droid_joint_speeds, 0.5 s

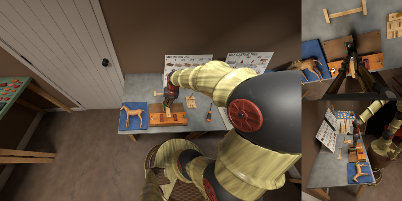R joints -9 -11 31 115 0 45 -165, 420 60 133, -1 0 -100, -12 -99 0, 12. Torso joints 179. Base. Head 0 58. Camera 43 192 805, 52 0 -85, 0 -100 0

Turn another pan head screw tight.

[0.00, 0.00, 0.00, 0.00, 0.00, 0.00, 0.00, 0.94, 0.000, 0.000, 0.000, 0.000, 0.00, 0.00]
